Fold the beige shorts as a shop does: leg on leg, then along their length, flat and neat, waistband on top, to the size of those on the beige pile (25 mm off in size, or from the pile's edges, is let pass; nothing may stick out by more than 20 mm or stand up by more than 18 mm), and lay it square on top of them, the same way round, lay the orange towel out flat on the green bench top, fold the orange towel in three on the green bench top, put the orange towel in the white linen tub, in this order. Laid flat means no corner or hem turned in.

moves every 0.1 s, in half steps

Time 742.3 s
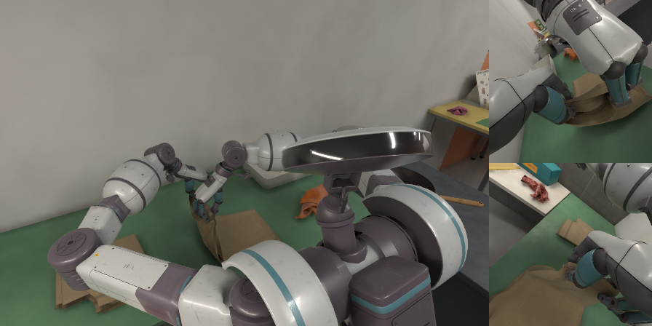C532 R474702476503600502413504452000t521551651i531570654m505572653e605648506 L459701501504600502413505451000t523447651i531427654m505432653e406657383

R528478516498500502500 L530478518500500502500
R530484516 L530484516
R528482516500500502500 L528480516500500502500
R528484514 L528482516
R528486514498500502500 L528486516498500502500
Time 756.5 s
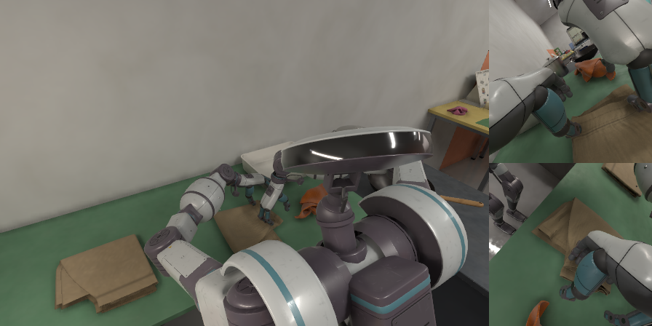C532 R544731511536591521421542456070t521513653i530604655m505603654e650653495 L525730543533593518419538455070t521488653i530397655m506397655e448688418

R518504510 L518502512e514492514
R518506508 L516504512
R514506506 L516504512
R514508506 L514506512
R512506508 L512506510
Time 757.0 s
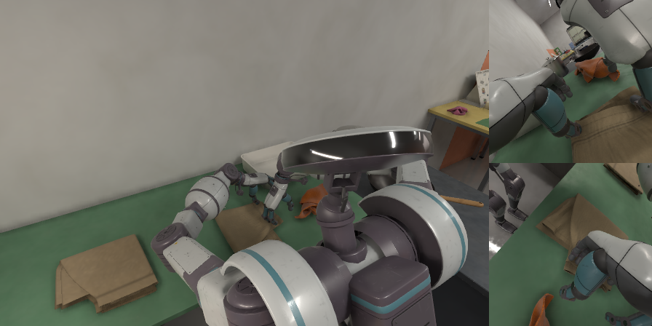C532 R548732513537591521421542456070t521513653i530604655m505603654e654652493 L529731545533593518419538455071t521488653i530397655m506397655e452687421

R512508506 L512508510
R510506506 L512508508t500499500
R508508504 L510508506
R504508504 L506508504
R502508502 L502510502
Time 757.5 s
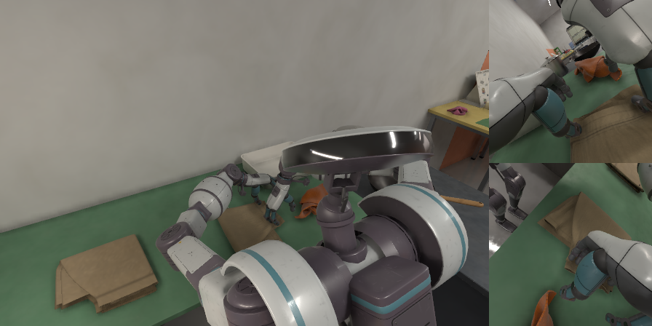C532 R550734515536591521421542456070t521513653i530604655m505603654e655653492 L532733547533593518419538455071t521488653i530397655m506397655e455688423

R502508502e498494502 L502510502t500498500
R502510502 L502510502
R502510502m501501500 L502512502t500499500
hold
hold
Rm500502501
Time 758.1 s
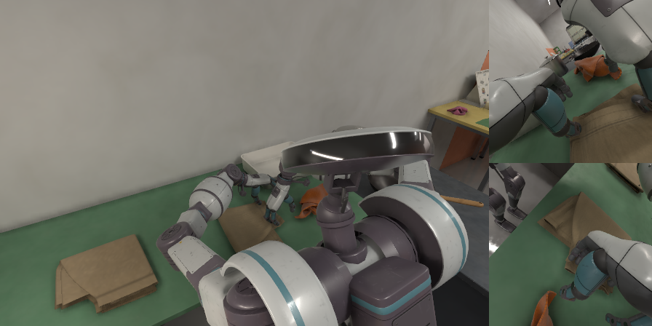C532 R550735514536591521420541456069t521513653i530602655m506602654e655652492 L532733547532593518419537455069t521486653i530397655m506397655e456688423

Lt500501500
hold
Ri500502500m500503501
Lt500502500
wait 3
R502496502 L502498502t500502501
R504484502m500503501 L502486502
R502474502i500502500 L500474502
